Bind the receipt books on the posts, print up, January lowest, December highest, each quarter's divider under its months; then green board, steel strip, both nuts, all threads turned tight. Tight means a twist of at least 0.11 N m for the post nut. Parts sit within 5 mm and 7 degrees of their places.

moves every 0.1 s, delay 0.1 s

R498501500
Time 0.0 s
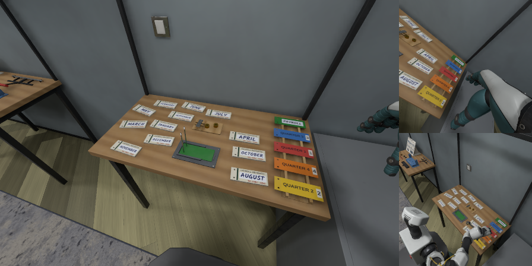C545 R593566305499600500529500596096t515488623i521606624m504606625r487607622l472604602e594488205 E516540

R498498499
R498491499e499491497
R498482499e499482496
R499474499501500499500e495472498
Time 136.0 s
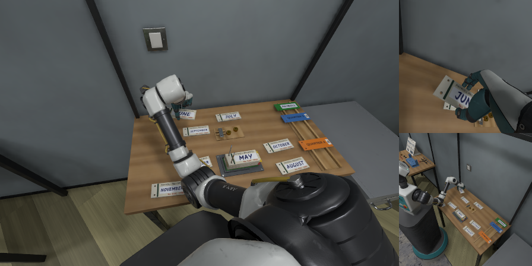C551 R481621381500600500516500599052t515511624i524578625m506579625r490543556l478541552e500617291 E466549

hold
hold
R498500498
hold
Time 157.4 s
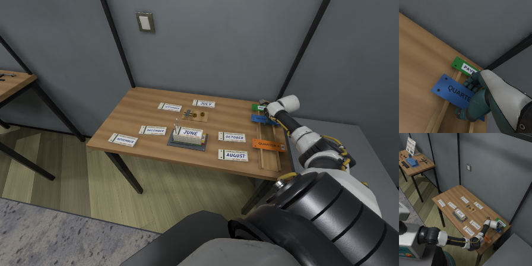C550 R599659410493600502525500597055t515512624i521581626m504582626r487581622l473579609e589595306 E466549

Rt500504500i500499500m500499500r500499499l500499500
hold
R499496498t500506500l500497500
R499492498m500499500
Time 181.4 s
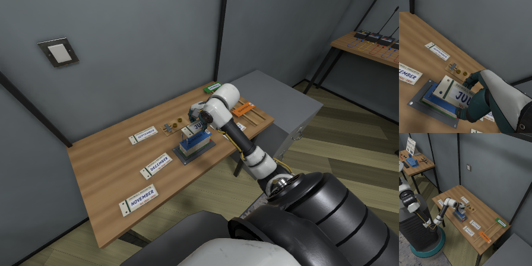C550 R506626370496600496439500579052t515512624i523578625m507579624r490543556l478542551e573617299 E466549

R504501500
hold
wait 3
R505501501
R506502501
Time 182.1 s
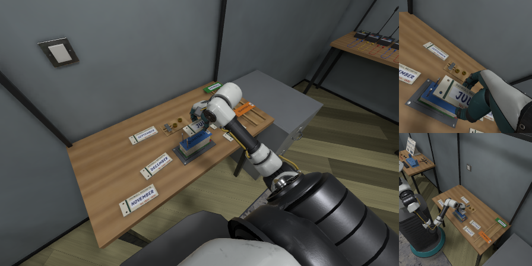C550 R506626370496600497439500580052t515512624i523578625m507579624r490543556l478542551e573616300 E466549

hold
R505501500
hold
hold
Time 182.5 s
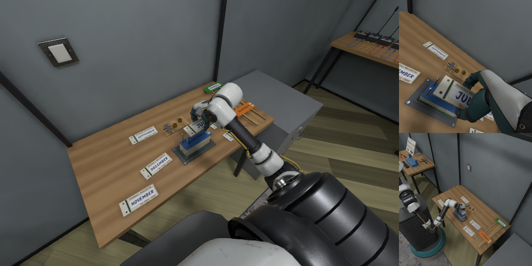C550 R507626370496600497439500580052t515512624i523578625m507579624r490543556l478542551e574616300 E466549

R499502497500500501500
R494502493499500502500
R490502491
R491502492498499502500i500493499l500500499
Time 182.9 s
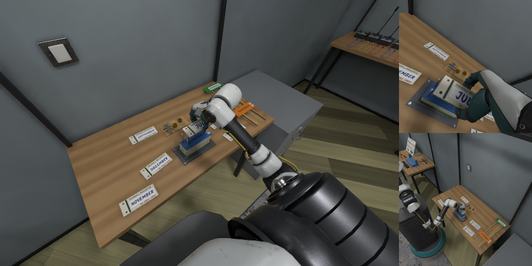C550 R504626369494600496439500579052t515512624i523578625m507579624r490543556l478542551e570619298 E466549

R496505495
R501506498
R503508500
R503508500
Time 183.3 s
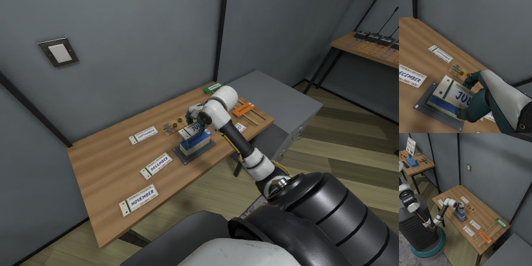C550 R502628367493600494439501579052t515512624i524578625m507579624r490543556l478542551e567621297 E466549

hold
hold
R504501500
hold
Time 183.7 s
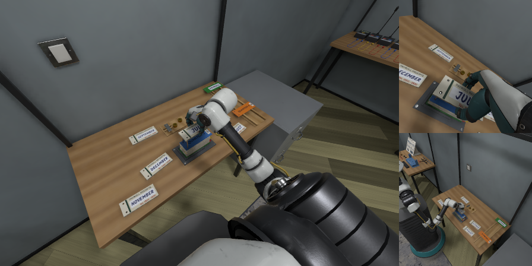C550 R502629367493600494439500579052t515512624i524578625m507579625r490543556l478542551e567621296 E466549

hold
R503506500
R503511500
R503510500500501500500
hold
